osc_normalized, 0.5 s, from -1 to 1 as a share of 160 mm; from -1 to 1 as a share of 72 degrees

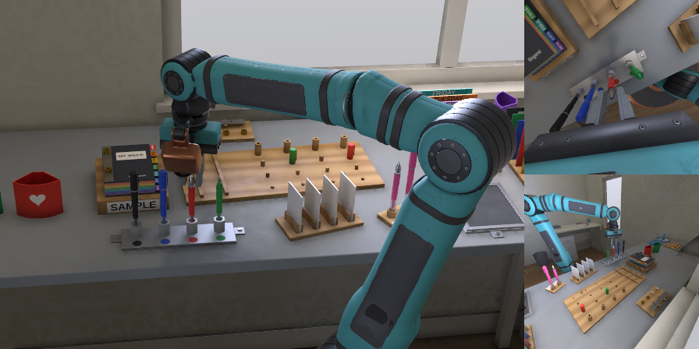R 232 339 136, 0 -1 -100, 3 -100 1, 20. Camera -1189 -23 1047, 84 13 -52, 17 -98 3

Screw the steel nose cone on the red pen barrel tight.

[0.000, 0.000, 0.001, 0.000, 0.001, -0.091, 1.00]
